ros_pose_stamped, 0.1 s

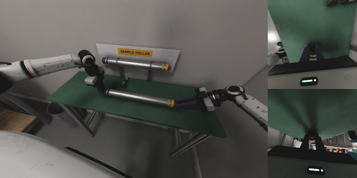R 548 -109 24, -9 81 -58, -99 -11 0, 23. L 491 384 31, 13 3 -99, 98 11 14, 21. Base. Camera 148 28 480, 67 24 -70, 34 -94 0
right_pose: {position: {x: 0.5483, y: -0.1086, z: 0.0242}, orientation: {x: -0.662, y: 0.594, z: 0.341, w: 0.304}}
right_gripper: {position: 0.0230}
left_pose: {position: {x: 0.4912, y: 0.3844, z: 0.0310}, orientation: {x: 0.665, y: 0.744, z: 0.055, w: 0.040}}
left_gripper: {position: 0.0215}
base: {forward: 0.0000, left: 0.0000, turn_left: 0.000}

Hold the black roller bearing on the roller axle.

right_pose: {position: {x: 0.5480, y: -0.1077, z: 0.0261}, orientation: {x: -0.662, y: 0.591, z: 0.343, w: 0.306}}
right_gripper: {position: 0.0120}
left_pose: {position: {x: 0.4919, y: 0.3852, z: 0.0321}, orientation: {x: 0.666, y: 0.743, z: 0.052, w: 0.046}}
left_gripper: {position: 0.0325}
base: {forward: -0.0002, left: 0.0000, turn_left: 0.000}
